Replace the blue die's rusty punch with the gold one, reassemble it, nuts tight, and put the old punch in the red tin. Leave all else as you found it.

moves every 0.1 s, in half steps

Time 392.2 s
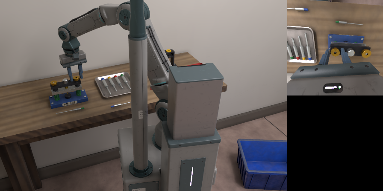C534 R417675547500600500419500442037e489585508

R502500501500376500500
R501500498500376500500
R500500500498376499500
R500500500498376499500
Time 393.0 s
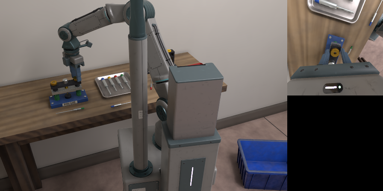C534 R417675547500600500574500432037e494587517

R501500498499374502500
R500500500497374500500
R500500500500376500500
R500500500500376500500
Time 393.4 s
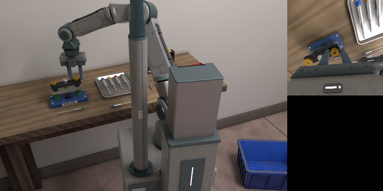C534 R417675547500600500599500515037e497589523

R500500500500394500500
R500498500499440502500
R500500500500480500463
hold
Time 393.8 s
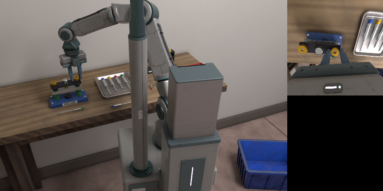C534 R417675547500600500586500551029e499591526

R502500501
hold
R502500501500520500500
R502500501500566500500
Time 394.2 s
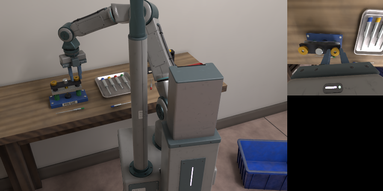C534 R417675547500600500591500542029e498591526

R502500501500606500500
R502500501500622500500
R503500502501626498500
R503500502501628498500
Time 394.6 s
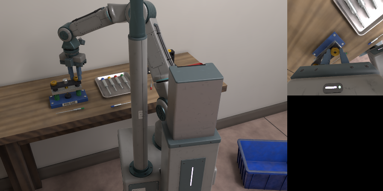C534 R416675547500600500591500460029e496588520

R503500502501628498500
R504500501501626498500
R504500501501626498500
R504500501501626498500
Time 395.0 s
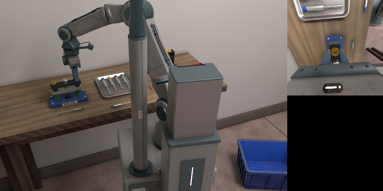C534 R416675547499600500526500404029e493587515

R504500501501628498500
R504500501501628498500
R504500501501626498500
R504500501501626498500
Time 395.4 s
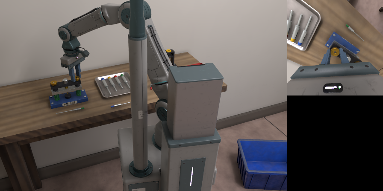C534 R416675547499600500442499419029e490586510

R504500501501628498500
R503500500501628498500
R503500500501626498500
R503500500500626497500
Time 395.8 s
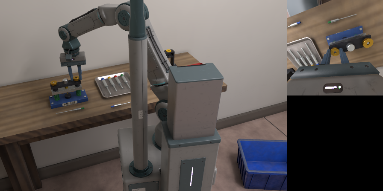C534 R416675548499600500400499495029e488585506

R503500500500626497500
R503500500501626498500
R503500500501624498500
R501500498501624498500
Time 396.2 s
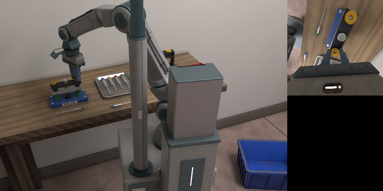C534 R416675547499600500434499575029e485585502

R501500498501624498500
R500500500501624498500
R500500500500606500500
R500500500500562500500
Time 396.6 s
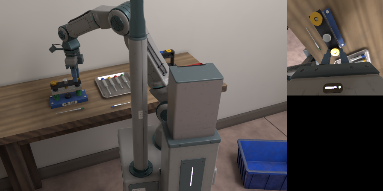C534 R417675547500600500507500600029e483585498

hold
hold
hold
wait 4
R500500500500500500510
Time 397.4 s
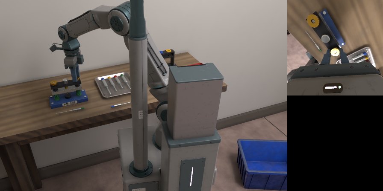C534 R417675547500600500510500599031e482585498

R500500500500500500508
hold
hold
R500500500500482500500
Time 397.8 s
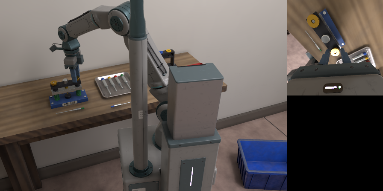C534 R416675547500600500509500600037e482586498

R500500500500436500500
R502500501500396500500
R502500501498378499500
R500500500497376500500
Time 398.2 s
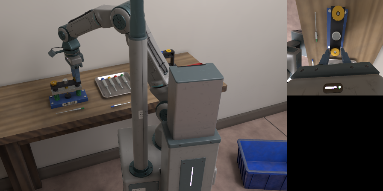C534 R417675547500600500441500581037e484585500

R500500500497376500500
R501500498499376502500
R501500498500374500500
R500500500500374500500
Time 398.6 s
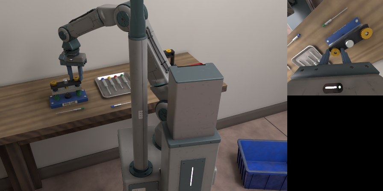C534 R417675547500600500400500504037e487585504

R500500500498376499500
R502500501498376499500
R502500501498376499500
R500500500499376502500
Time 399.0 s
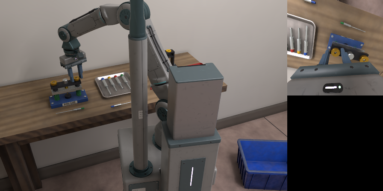C534 R417675547500600500433500425037e489586509

R500500500499376502500
R500500500500376500500
R500500500498376499500
R500500500498376499500
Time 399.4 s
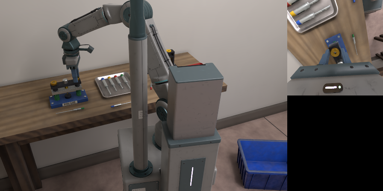C534 R417675547500600500516500401037e492586513

R502500501500376500500
R502500501499376502500
R500500500499376502500
R500500500498376499500
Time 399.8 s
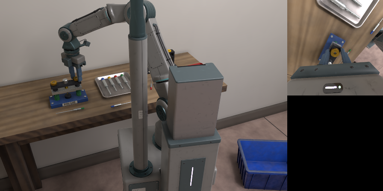C534 R417675548500600500587500450037e495588518

R501500498500374500500
R500500500500374500500
R502500501499376502500
R500500500500394500500
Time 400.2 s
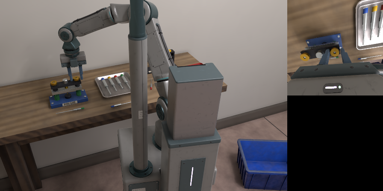C534 R417675548500600500593500535037e498590524

R500500500500440500500
R498500499500480500463
R500500500
hold
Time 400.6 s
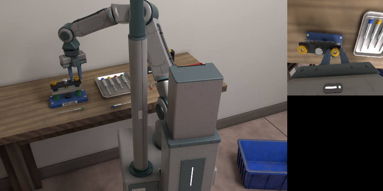C534 R417675547500600500586500551029e498591526

hold
R502500501500520500500
R502500501500566500500
R502500501500606500500
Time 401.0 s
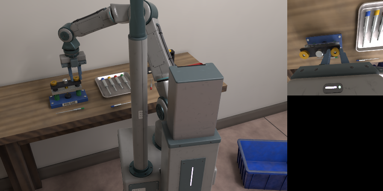C534 R417675547500600500597500524029e498590525

R502500501500622500500
R502500501501624498500
R502500501501626498500
R503500502501626498500
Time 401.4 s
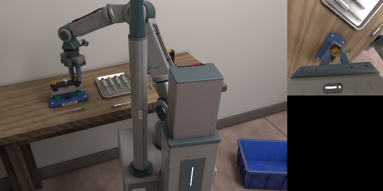C534 R416675547500600500580500440029e495588519

R503500500501624498500
R503500500501624498500
R503500500501626498500
R503500500501626498500
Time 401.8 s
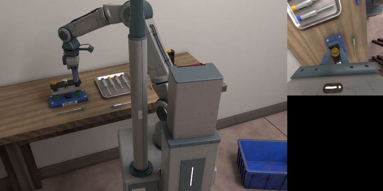C534 R416675547499600500503500400029e492586513

R503500500501624498500
R503500500501624498500
R503500500501624498500
R503500500501624498500
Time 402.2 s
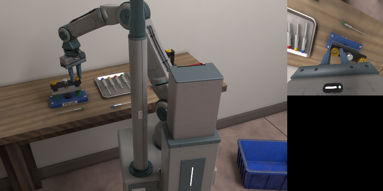C534 R416675547499600500424499435029e490586509

R503500500501624498500
R503500500501624498500
R503500500501624498500
R503500500500626497500
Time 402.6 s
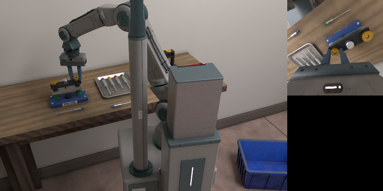C534 R416675547499600500401499517029e487585505

R503500500500626497500
R501500498501620498500
R501500498501604498500
R501500498501592498500
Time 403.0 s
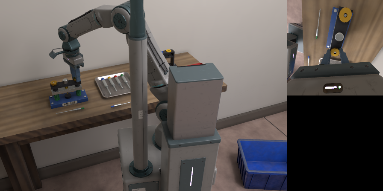C534 R416675547500600500443500582029e484585501

R500500500500586500500
R502500501500586500500
R500500500500584500500
R500500500500574500500
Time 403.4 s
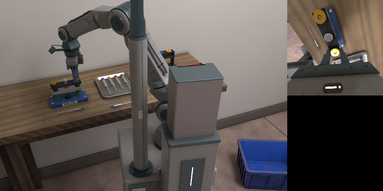C534 R416675547500600500498500600030e483586499

R500500500500544500500
hold
hold
R502500501500512500500
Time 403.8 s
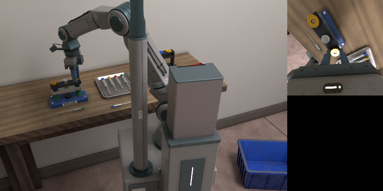C534 R416675547500600500510500599029e482586498

R502500501500524500500
R500500500501530498500
R500500500501530498500
R500500500502520501500
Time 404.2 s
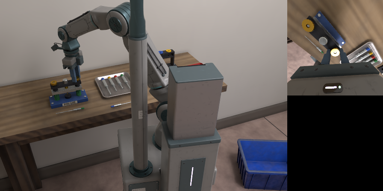C534 R416675547500600500528500596029e481586497

hold
R500498500500504500500
hold
hold
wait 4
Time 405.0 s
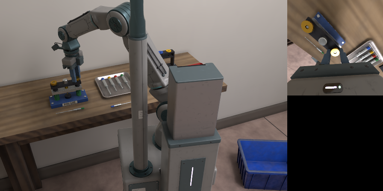C534 R416675547500600500530500595029e481586497

hold
R502498501500502500517
hold
hold
hold
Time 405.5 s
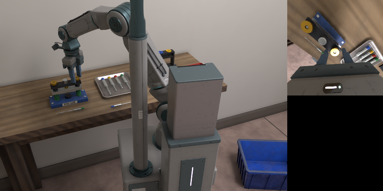C534 R417675547500600500531500595046e481586497

R500488500
R500468500
R502444494500500500516
R506426485
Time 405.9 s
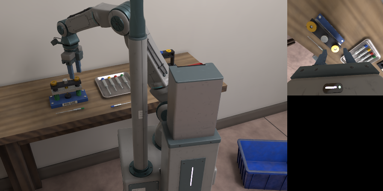C534 R417667547500600500531500595062e483585496

R511420471500500500540
R514424459
R515436457500500500518
R512454465
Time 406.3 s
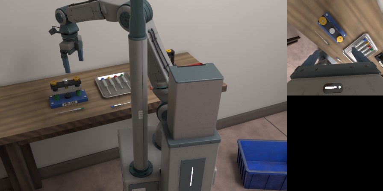C534 R420653539500600500531500595110e491580491

R509472477
hold
hold
hold
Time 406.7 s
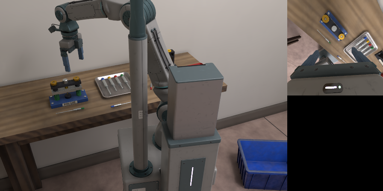C534 R420650537500600500531500595110e493579489

hold
hold
hold
hold
